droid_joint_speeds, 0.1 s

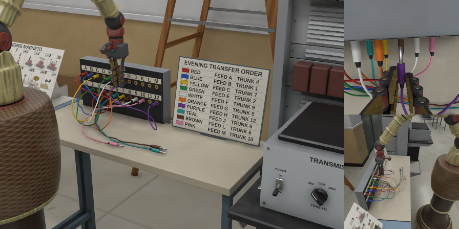R joints -14 39 22 79 -1 38 5, 682 155 183, 3 0 -100, 15 -99 1, 12. Torso joints 425. Base. Camera -638 -1324 803, 70 62 -36, 66 -75 -1

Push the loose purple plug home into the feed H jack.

[0.00, 0.00, 0.00, 0.00, 0.00, 0.00, 0.00, 1.00, 0.000, 0.000, 0.000, 0.00]
